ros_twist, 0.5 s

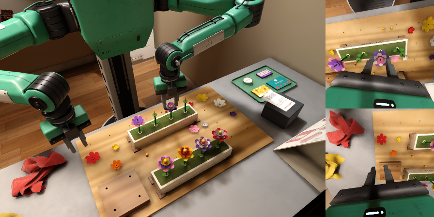R 549 -320 204, 0 0 -100, -15 99 0, 25. L 486 35 147, -1 0 -100, 31 95 0, 36. Base. Camera 1005 -261 709, -64 32 -70, 49 87 -5

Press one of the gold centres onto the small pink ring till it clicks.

right_twist: {linear: {x: 0.000, y: 0.001, z: 0.000}, angular: {x: 0.00, y: 0.00, z: 0.00}}
right_gripper: {position: 0.025}
left_twist: {linear: {x: 0.050, y: -0.021, z: 0.046}, angular: {x: -0.01, y: -0.06, z: 0.09}}
left_gripper: {position: 0.036}
cmd_vel: {linear: {x: 0.000, y: 0.000}, angular: {z: 0.000}}
